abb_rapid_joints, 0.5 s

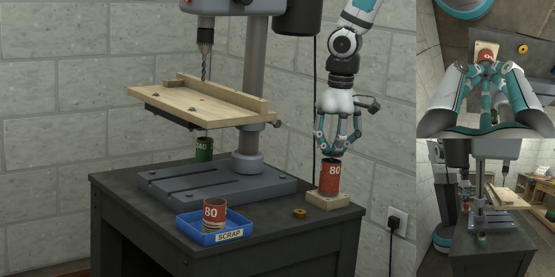R joints -16 33 126 0 20 -12, 450 111 143, 0 0 -100, 89 46 0, 20, tips 0 -18 145, 18 -5 146, 11 14 146, -11 15 146, -17 -6 145. Torso joints 780. Camera -207 1484 575, 58 -77 -28, -79 -61 5
MoveAbsJ [-15.7,33.1,126.4,0.2,20.3,-11.6], vmax, fine, tool0;
g_MoveTo 20.4;
Set_thumb [0.0,-18.2,145.3];
Set_index [17.5,-5.1,145.7];
Set_middle [10.6,14.3,145.7];
Set_ring [-11.0,14.9,145.5];
Set_little [-16.9,-5.5,145.1];
Set_torso [779.6];

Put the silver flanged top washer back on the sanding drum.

MoveAbsJ [-15.7,34.4,126.0,0.2,19.5,-11.6], vmax, fine, tool0;
g_MoveTo 5.3;
Set_thumb [0.0,-11.7,142.6];
Set_index [7.4,-0.6,139.6];
Set_middle [7.2,7.7,142.0];
Set_ring [-4.6,4.7,139.4];
Set_little [-8.1,-3.5,140.6];
